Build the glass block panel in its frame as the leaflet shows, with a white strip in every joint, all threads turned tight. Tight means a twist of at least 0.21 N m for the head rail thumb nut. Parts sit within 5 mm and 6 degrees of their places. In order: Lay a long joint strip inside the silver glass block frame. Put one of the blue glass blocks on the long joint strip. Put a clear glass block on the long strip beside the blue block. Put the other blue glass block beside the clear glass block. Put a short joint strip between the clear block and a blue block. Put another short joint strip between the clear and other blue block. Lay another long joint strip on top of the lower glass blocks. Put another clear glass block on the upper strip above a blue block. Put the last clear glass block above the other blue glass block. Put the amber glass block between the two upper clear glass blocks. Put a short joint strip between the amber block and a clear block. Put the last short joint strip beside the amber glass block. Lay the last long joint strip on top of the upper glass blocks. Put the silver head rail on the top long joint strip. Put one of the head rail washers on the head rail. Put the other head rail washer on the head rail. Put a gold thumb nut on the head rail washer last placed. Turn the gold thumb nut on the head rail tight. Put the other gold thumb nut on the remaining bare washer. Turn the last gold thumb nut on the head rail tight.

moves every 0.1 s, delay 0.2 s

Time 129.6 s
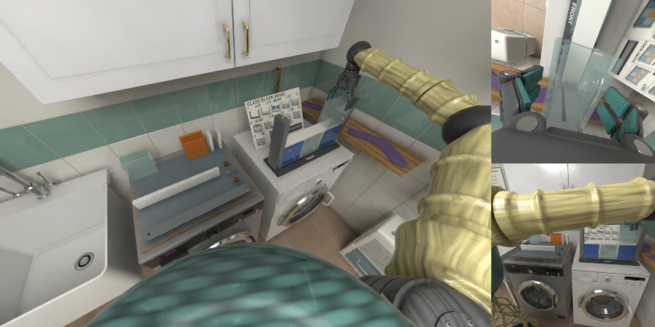C547 R627604455508600505451500587102e648561335 E492548

Re499513502
hold
hold
R492491495
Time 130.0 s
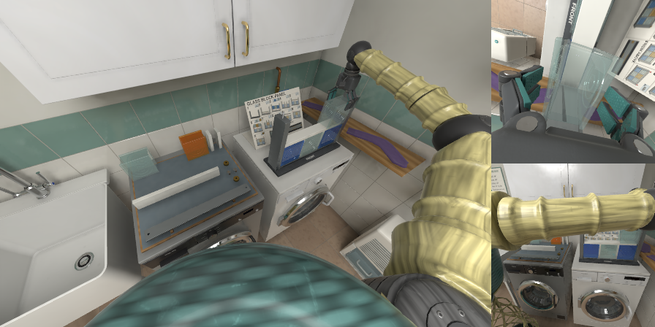C547 R627604455508600505451500587102e648566335 E492548

R484483491
R474476486e502496498
R466473481499499501500e502496497
R460476478498498502500e501496499
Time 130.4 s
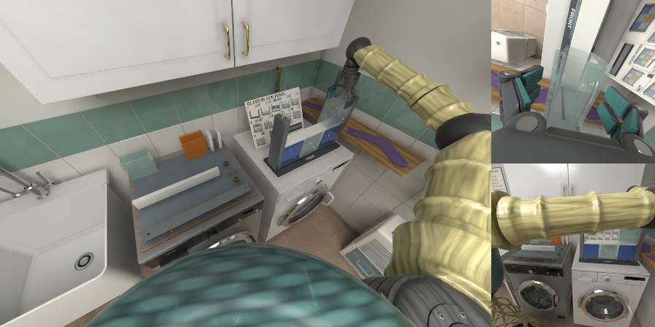C547 R621598451509599506451499587102e649564334 E492548

R455480476497498503500e501489497
R452486475497498504500e501485497
R450491474497498505500e500492499
R449494474497498505500e498490501
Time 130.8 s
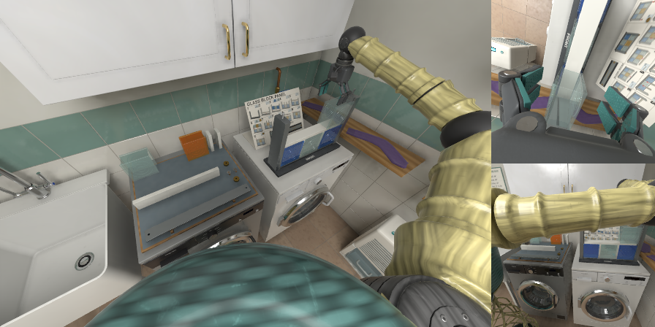C547 R603589442505600503449500586102e649560333 E492548

R449497475497499505500e498488500
R448497475497499505500e495492504
R448497475497500505500e493497507
R448497476497500504500e491499509
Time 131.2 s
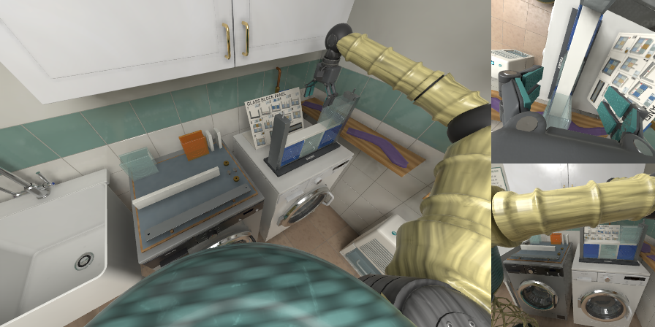C547 R581588431499600500447499585102e648556334 E492548

R449498477497500504500e489501511
R447499478497501504500e487500512
R447501478497501504500e486500513
R447503478497501504500e484499514
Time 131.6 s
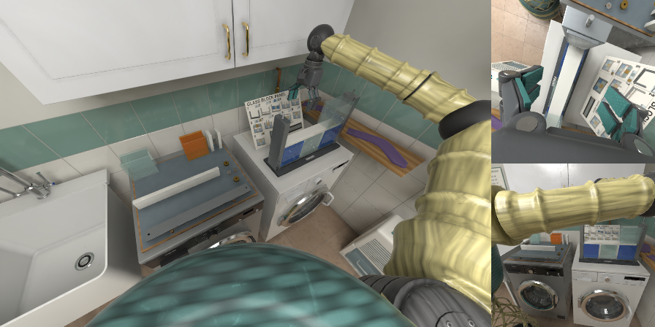C547 R559587421493600497448500585102e644556338 E492548

R447504479497502503500e482499515
R447507479496502503500e481503516
R448509480497501504500e481505516
R449513481497501504500e480506516
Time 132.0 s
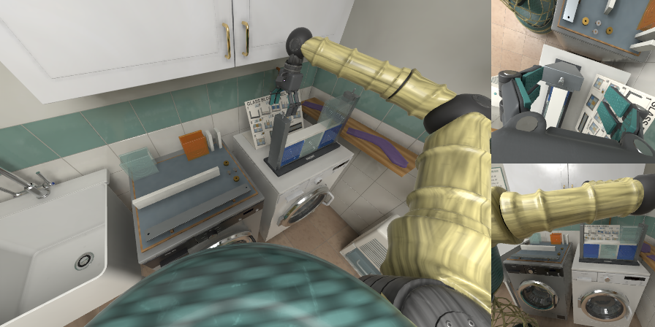C547 R539588413490599493450501587102e639555343 E492548

R450515481497501504500e477506517
R450517483498501504500e478508516
R450520483498501504503e477510516
R450523484499501504500e475509516
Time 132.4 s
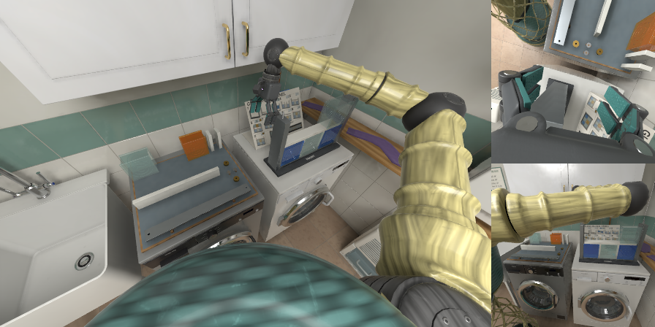C547 R515595405484598489451502587102e627559352 E492548

R452524485499502504500e476512515
R453525486499501504500e474512515
R452526486500501504500e472513515
R453526487500501503500e472514514
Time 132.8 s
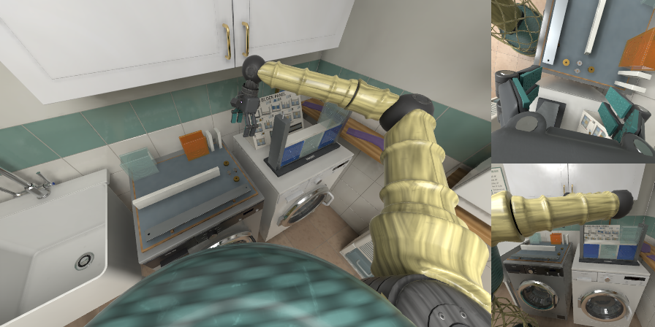C547 R496604399479597488453501588105e619562357 E492548

R453525487500500503500e470515514
R453526488500500503500e467516514
R452526488e466513513
R452526489500500502500e464513512
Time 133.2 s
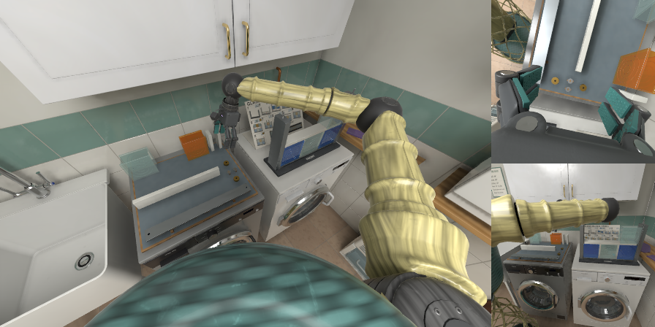C547 R473617393475596488454499589105e603570365 E492548

R451522490499500502500e462514511
R450519492499500502500e458512511
R448518494499500502500e457511509
R447515496499499502500e453510508
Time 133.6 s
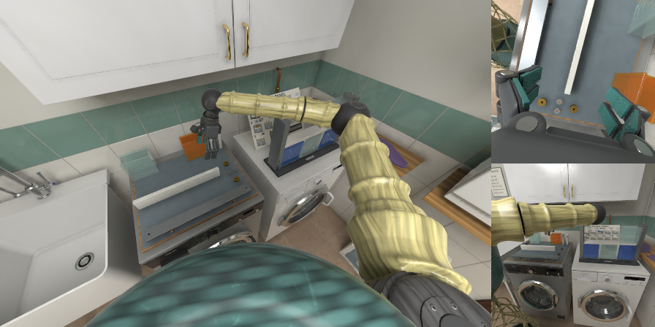C547 R451627389473595486453500589105e585574371 E492548

R446509499499499503500e451508506
R445507500499500503500e450509504
R445503503499500503500e449506502
R445503504e450506499
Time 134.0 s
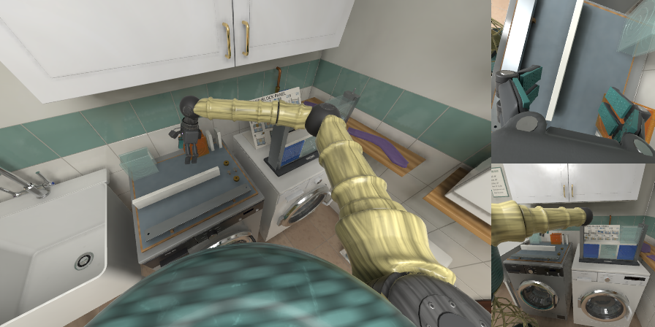C547 R428631388470594483453501588105e564578374 E492548

R445501505500499502500e449505497
R444501505500499502500e445503495
R445501506e446502492
R446500508e445500489
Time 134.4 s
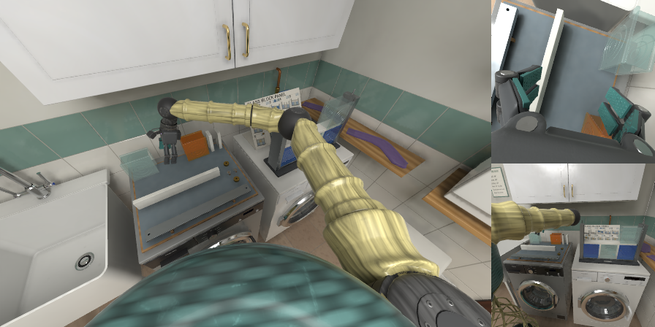C547 R404633390468593481451501587105e540581373 E492548

R446501508e442498486
R445501510e441499481
R447502512e440499477
R452502513e442498474
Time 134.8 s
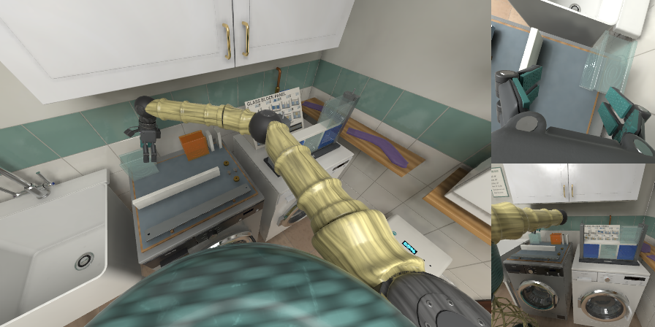C547 R380633394468593481451501587105e513581367 E492548

R459502512e446499473
R469501510
R479500508
R490499505
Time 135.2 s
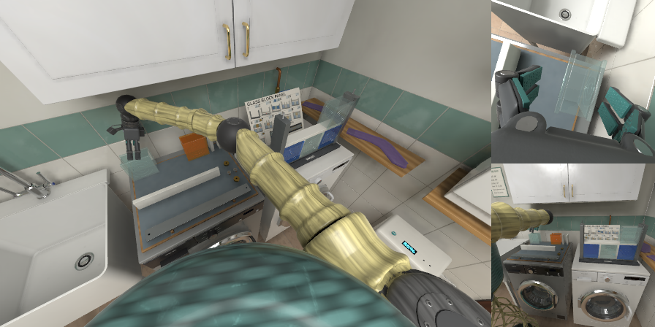C547 R362634398468593480451502587105e489580356 E492548

hold
R501500502
hold
R500501500
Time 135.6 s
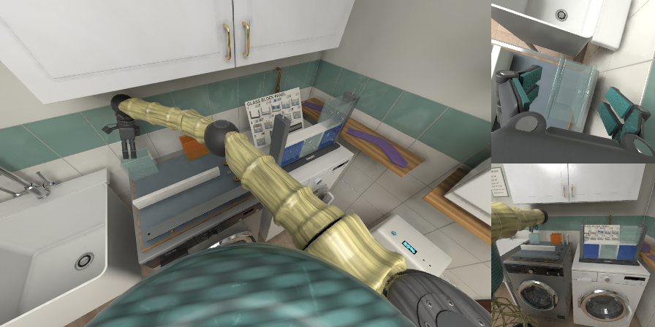C547 R360634400468593481451501587105e484580353 E492548

R500509500501500500500
R500519502
R500526502
R499529500
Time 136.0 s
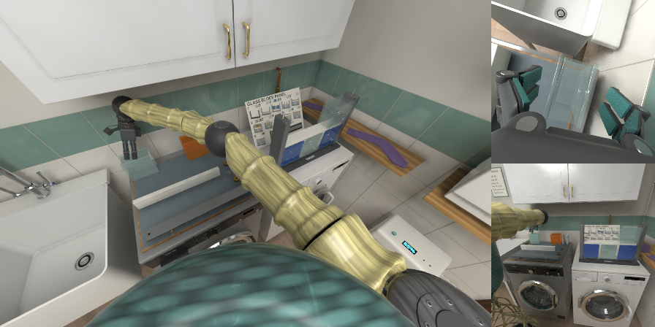C547 R360638400468593482451500587105e484581353 E492548

R500526499
R501519500e500515497
R501510501e500509498
R500503500
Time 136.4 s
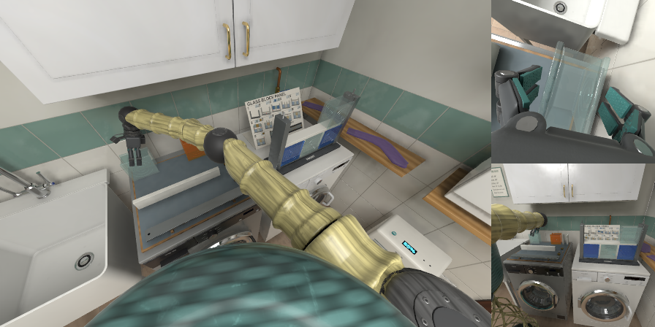C547 R360649400468593482451500587105e483588352 E492548

hold
R500500499500500500465
hold
hold
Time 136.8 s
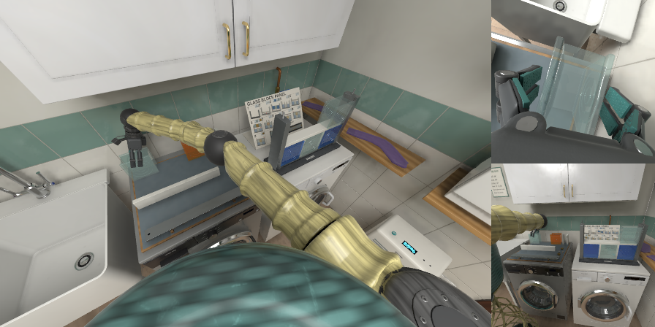C547 R359650400468593482452500587102e483588352 E492548

hold
hold
hold
R500492501
